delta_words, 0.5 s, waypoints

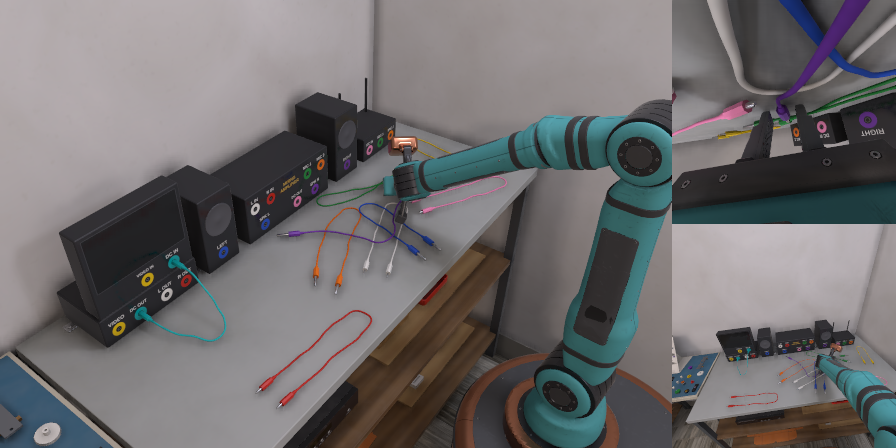R 158 937 1397, -3 62 78, -100 0 -3, 29. Camera 955, -1 60 80, 100 2 0

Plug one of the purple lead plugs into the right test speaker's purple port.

R down 1 tipaway 0 close 29
